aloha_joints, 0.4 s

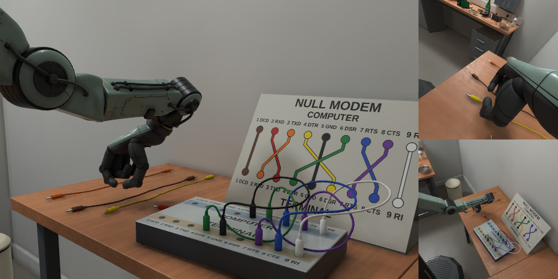R joints 51 41 48 35 -109 -90, 492 -352 49, -22 17 -96, 64 77 -1, 7, tips 22 38 129, 24 75 131, 8 52 89, -13 48 80. Torso joints 695. Base. Camera -465 -399 326, 97 -17 -17, -17 -99 0
[0.896, 0.722, 0.832, 0.603, -1.899, -1.573, 0.06, 0.022, 0.038, 0.129, 0.024, 0.075, 0.131, 0.008, 0.052, 0.089, -0.013, 0.048, 0.080, 0.695, 0.000, 0.000, 0.000]

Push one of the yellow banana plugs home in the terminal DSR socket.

[0.891, 0.750, 0.750, 0.606, -1.876, -1.598, 0.06, 0.022, 0.038, 0.129, 0.023, 0.075, 0.131, 0.008, 0.052, 0.089, -0.013, 0.048, 0.080, 0.695, 0.000, 0.000, 0.000]
